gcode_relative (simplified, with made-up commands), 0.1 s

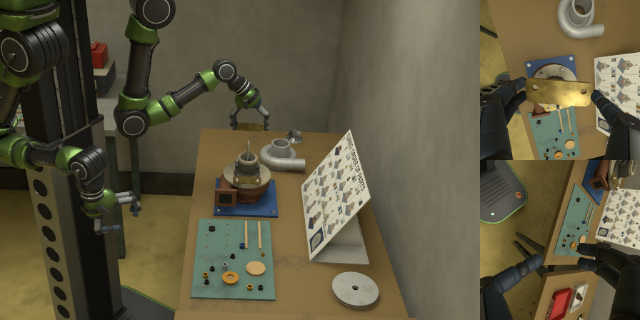R 246 -136 221, 31 56 -77, 40 66 64, 46, tips 0 -32 130, 12 31 131, -12 31 131. L 304 462 276, 4 20 -98, 96 27 10, 95, tips 0 55 145, 12 -57 147, -12 -57 147. Base. Camera 1082 -1030 1184, -41 74 -53, 86 50 4

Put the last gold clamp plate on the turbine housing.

T1 G91 G1 X0.0 Y0.0 Z0.0 A0.0 B0.0 C0.0 S46.6
T2 G91 G1 X-1.7 Y2.2 Z-18.5 A-2.5 B0.2 C2.8 S80.1
